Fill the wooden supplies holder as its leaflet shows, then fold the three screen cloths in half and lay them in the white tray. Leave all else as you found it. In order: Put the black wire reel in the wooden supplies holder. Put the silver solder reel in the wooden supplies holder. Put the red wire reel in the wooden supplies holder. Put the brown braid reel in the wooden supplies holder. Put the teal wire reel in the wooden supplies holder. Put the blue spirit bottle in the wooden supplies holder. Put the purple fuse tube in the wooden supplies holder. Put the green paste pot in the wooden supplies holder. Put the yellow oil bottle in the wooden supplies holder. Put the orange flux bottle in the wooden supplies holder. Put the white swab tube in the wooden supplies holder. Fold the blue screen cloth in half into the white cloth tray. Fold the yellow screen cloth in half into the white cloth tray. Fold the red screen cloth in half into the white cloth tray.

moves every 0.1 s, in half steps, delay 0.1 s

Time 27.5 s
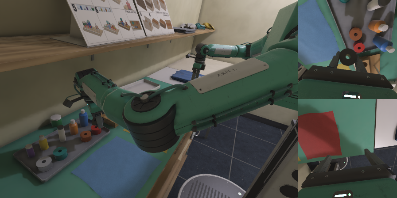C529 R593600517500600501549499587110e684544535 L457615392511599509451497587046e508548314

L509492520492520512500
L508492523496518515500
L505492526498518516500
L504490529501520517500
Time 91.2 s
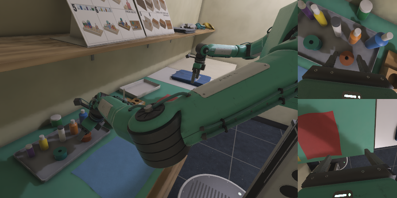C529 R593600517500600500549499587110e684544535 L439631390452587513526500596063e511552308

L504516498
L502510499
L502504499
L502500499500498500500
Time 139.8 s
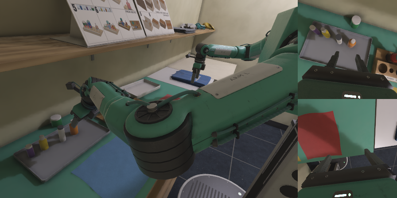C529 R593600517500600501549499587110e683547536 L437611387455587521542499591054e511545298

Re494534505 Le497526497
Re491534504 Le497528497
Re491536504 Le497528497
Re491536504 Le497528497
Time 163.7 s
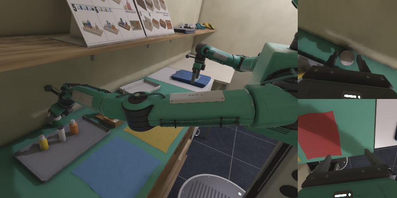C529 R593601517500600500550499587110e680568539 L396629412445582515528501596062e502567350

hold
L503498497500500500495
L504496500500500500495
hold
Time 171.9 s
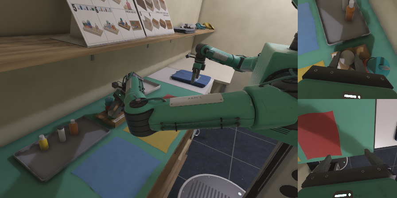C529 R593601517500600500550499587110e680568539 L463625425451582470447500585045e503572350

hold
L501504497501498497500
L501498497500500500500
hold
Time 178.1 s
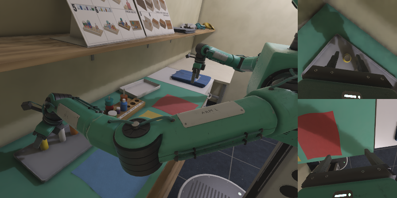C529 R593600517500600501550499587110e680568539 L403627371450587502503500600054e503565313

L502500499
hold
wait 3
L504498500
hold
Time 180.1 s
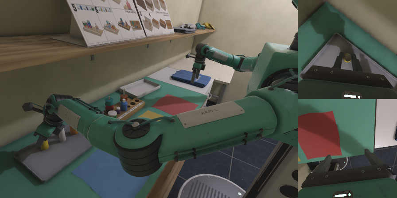C529 R593600517500600501550499587110e680568539 L404628372450587502503500600029e503565313

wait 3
L502498499500500500495
hold
hold
L502492499
L502486499
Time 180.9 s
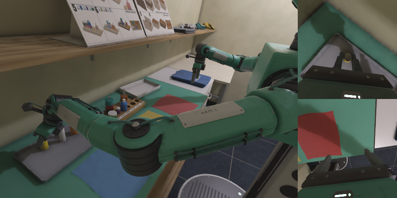C529 R593600517500600501550499587110e680568539 L403628371450587502503500600027e503565313

L502476499
L504472498
L504470498
L503470501
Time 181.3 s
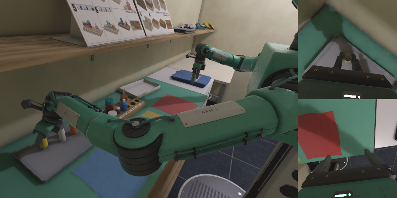C529 R593600517500600500550499587110e680568539 L404624371450587501503500600027e503564312

L503472501
L505472498
L511472495501502502500
L517472494
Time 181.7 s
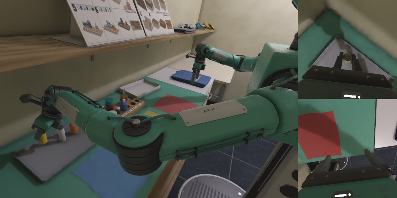C529 R593601517500600500550499587110e680568539 L404619371450587501503500600027e503562311

L526478490500504500500
L537482490500506500500
L550490484500508500500
L561494484500510500500
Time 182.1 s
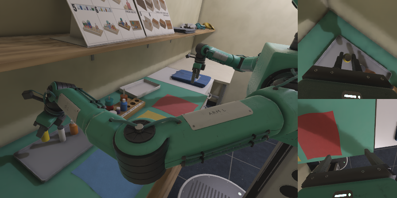C529 R593600517500600500550499587110e680568539 L408615370450586503506500600027e505560304

L568496491500510500500
L570498504500510500500
L571500527499510498500e510494478
L571500547501510497500
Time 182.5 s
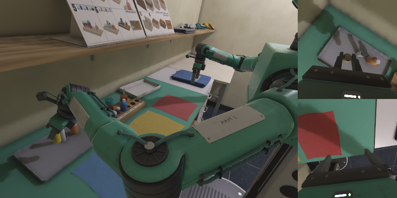C529 R593600517500600501550499587110e680568539 L422614368449586506513500599027e509560293

L570498563501510497500
L569498566500510500500
L570498568500510500500
L569498566500510500500
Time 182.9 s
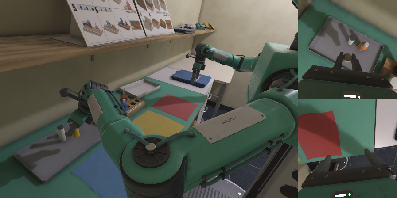C529 R593600517500600500550499587110e680568539 L436614380451586510520500598027e509560293

L569498566500510500500
L570498568500510500500
L569500566500510500500
L569500566500510500500e485504540
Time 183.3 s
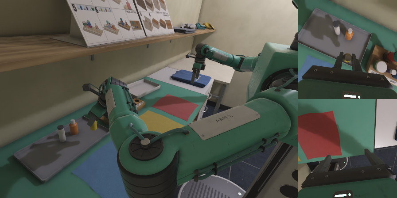C529 R593600517500600501550499587110e680568539 L451614393451586513527500596027e507562298

L569500566502508499500
L569498566500508500500
L570498568500510500500
L566498569499510498500
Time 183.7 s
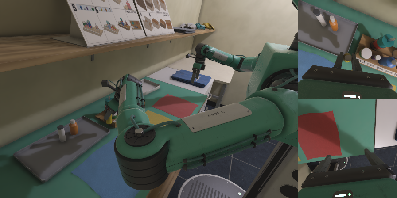C529 R593601517500600501550499587110e680569539 L463614405452586516532500595027e505563306

L560500572501510497500
L556500576500510500500
L552500578501508502500
L550498578500508500500
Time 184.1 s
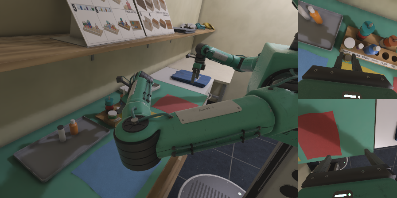C529 R593601517500600501550499587110e680569539 L476614420454587519539500592027e502566318

L549500581502508499500
L549500581500510500500
L548500579500510500500
L544500579500508500500
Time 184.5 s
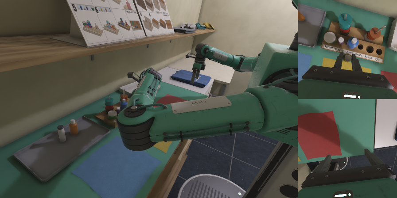C529 R593601517500600500550499587110e680569539 L488615439455587522545500589027e501568334

L534500577503506501500
L523500575503504501500
L509500570
L501500565500502500500
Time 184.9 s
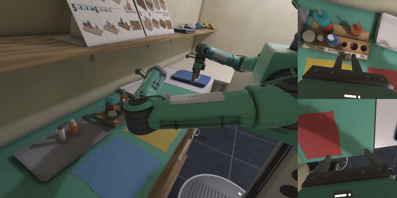C529 R593601517500600500550499587110e680569539 L495615456456586525549500587027e503570350

L496500559
L496498554
L496500545
L497500538
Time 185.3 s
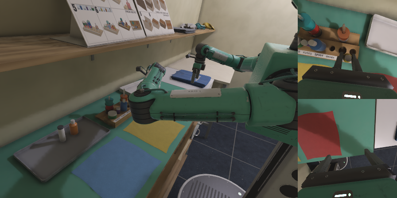C529 R593601517500600500550499587110e680569539 L495616469457587525550500587027e505569363

L495502528
L494502520
L494506511
L494506505
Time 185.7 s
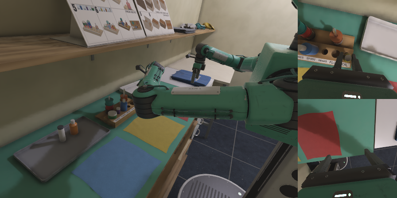C529 R593601517500600500550499587110e680569539 L494617476457587525550500586027e508569370

L496504500
hold
hold
hold
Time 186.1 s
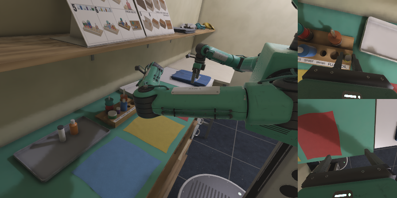C529 R593601517500600500550499587110e680569539 L493618477456586525550500586027e508570370

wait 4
L500498496
hold
L501500497
L501500497
L501502497500498500500
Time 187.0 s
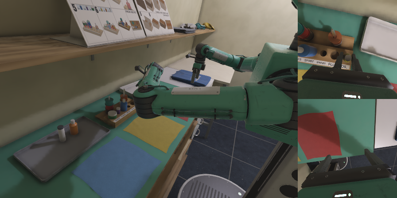C529 R593601517500600500550499587110e680569539 L493618477456586525550500587027e508570370

L501502497
L503504497
L501504497
L500506496
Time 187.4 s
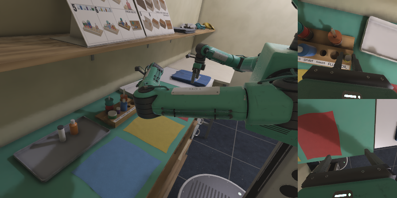C529 R593601517500600500550499587110e680569539 L493619477456587525549500587027e508570370

L501508497
L501510497
L501508497
L501508497
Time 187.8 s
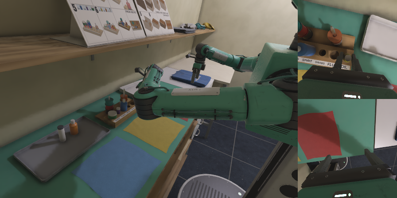C529 R593601517500600500550499587110e680569539 L493621477456587525549500587027e509571370

L501508497
L501510497
L501508497
L501508497
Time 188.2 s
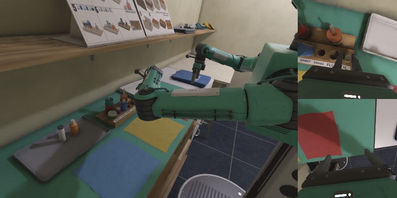C529 R593601517500600500550499587110e680569539 L493623477456587525549500587027e509572370

L501506497
L501506497
L501504497
L501504497
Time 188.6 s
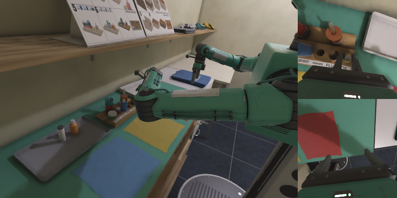C529 R593601517500600500550499587110e680569539 L493625477456587525549500587027e509573370

L501504497
hold
L501502497
hold
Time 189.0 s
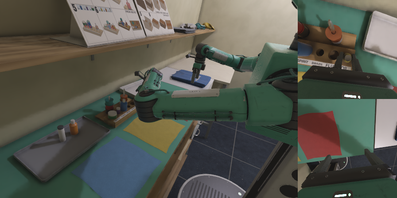C529 R593601517500600500550499587110e680569539 L493626477456586525549500587027e509574370

L501498497
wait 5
L501498497500500500521
hold
hold
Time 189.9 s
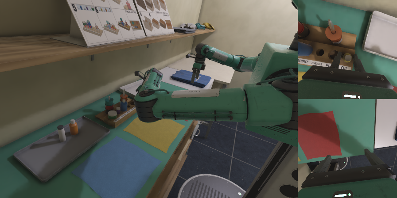C529 R593601517500600500550499587110e680569539 L493626476456587525549500587048e509574370

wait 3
L501492497
L503486497
L505478496
L506472495
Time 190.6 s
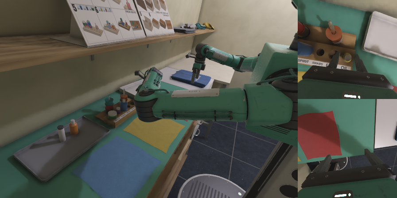C529 R593601517500600500550499587110e680569539 L493625476456587525549500587048e509573370

L506466495
L506460495
L506456489
L503456481
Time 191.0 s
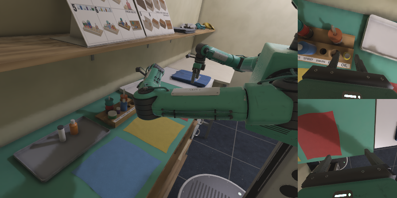C529 R593601517500600500550499587110e680569539 L494619476456587525549500587048e508571370

L497460469
L489468455499500498500
L481474438499498498500
L474478426499496498500
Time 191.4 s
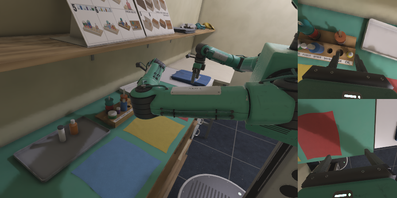C529 R593601517500600500550500587110e680569539 L493611470457587524550500587048e505567364

L470480417499496498500
L465482413499496498500
L459488413499494498500
L451494415499494498500
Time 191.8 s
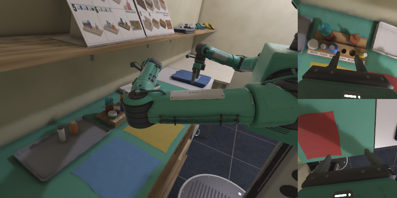C529 R593601517500600500550500587110e680569539 L487607454457587523547500588048e501565349

L445500415498494496500
L443502416498494496500
L443502416499494498500
L443500416499492498500
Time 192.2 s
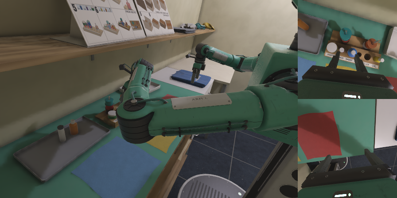C529 R593601517500600500550500587110e680569539 L476607437458588520543500590048e500564333

L441500417499492498500
L442502419499492498500
L443502416499494498500
L442500419498494496500
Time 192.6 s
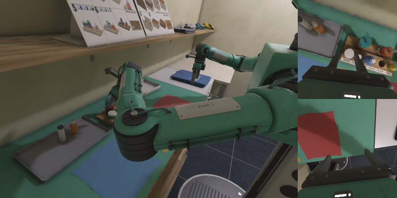C529 R593601517500600500550499587110e680569539 L464607421458589518538500592048e501563319

L438502425499494498500
L434506435499494498500
L431510450499494498500e501492488
L427510465
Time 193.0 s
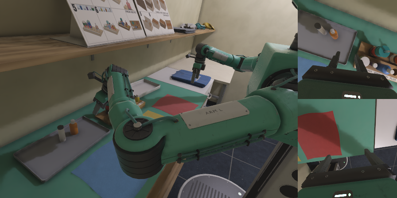C529 R593600517500600500550499587110e680569539 L450608405459590515535500594048e503562309

L429510475500496500500
L436510478
L444512483500498500500
L451514484
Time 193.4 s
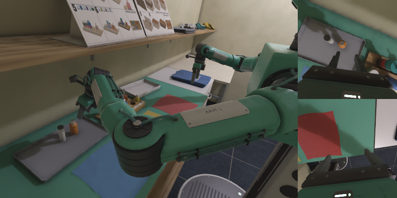C529 R593601517500600500550499587110e680569539 L436611400460590514532499595048e503561310

L460516489500498500500
L469516494
L478518501
L484518503
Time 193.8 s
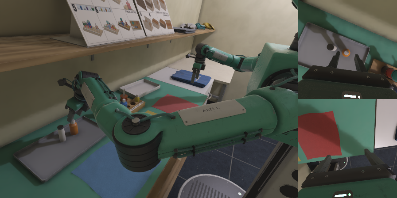C529 R593600517500600501550499587110e680569539 L427614398460591514531499595048e502563314

L490516502
L494510501
L497504499
hold
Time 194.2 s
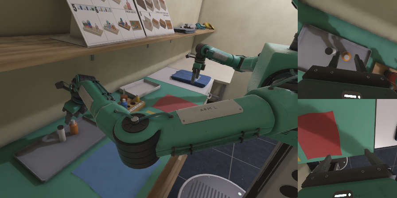C529 R593600517500600500550499587110e680569539 L424618398460591514531499595048e502564316

hold
L501504497
L501510497
L503518497
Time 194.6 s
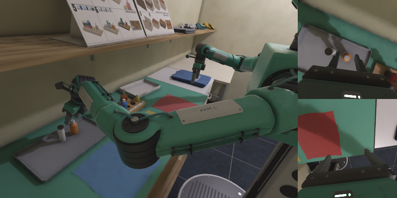C529 R593600517500600500550499587110e680569539 L423618398460591514531499595048e502564317

L503522497498498501500
L503526497
L502524499
L502520499
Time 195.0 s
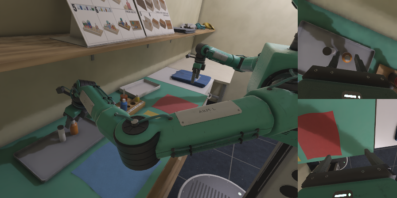C529 R593600517500600500550499587110e680569539 L423623398459591512530500595048e502566317

L504514498
hold
L501500497
hold
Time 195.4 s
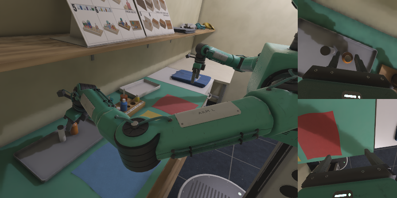C529 R593600517500600500550499587110e680569539 L424627398460591512530500595048e503568317

L502498499
L502498499500500500495
hold
L502498499500500500495
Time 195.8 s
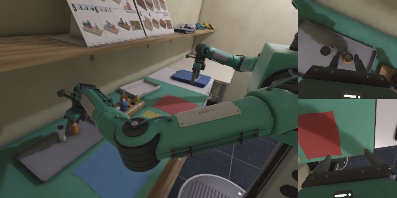C529 R593600517500600500550499587110e680569539 L424627398460591512530500595043e503568317

L502498499500500500495
L502498499500500500495
L502498499500500500495
L502498499500500500495
